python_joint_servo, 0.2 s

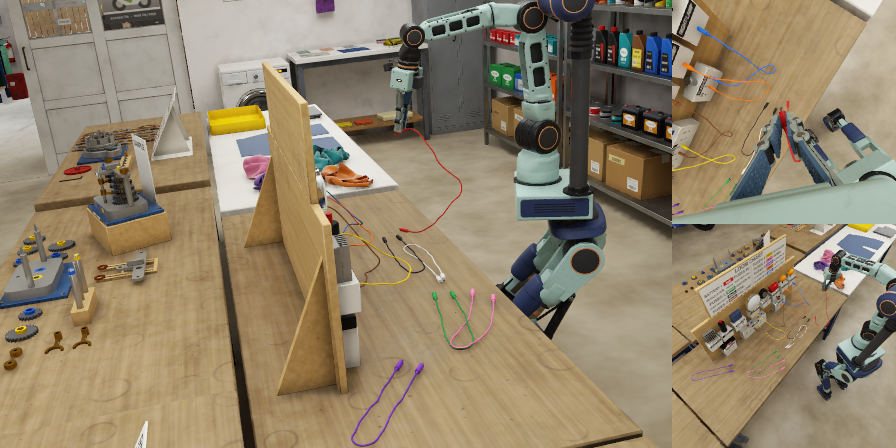R joints -33 -1 -17 99 -8 72 40, 448 84 359, 19 -7 -98, -37 -93 -1, 10. Torso joints 293. Base. Camera 153 2260 855, 22 -91 -34, -97 -20 -10
arm.servo_j([-0.583, -0.022, -0.299, 1.734, -0.135, 1.262, 0.694])
arm.gripper.move(0.010)
torso.move(0.293)
base.move(0.000, 0.000, 0.000)

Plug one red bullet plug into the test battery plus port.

arm.servo_j([-0.594, -0.016, -0.276, 1.599, -0.145, 1.335, 0.565])
arm.gripper.move(0.000)
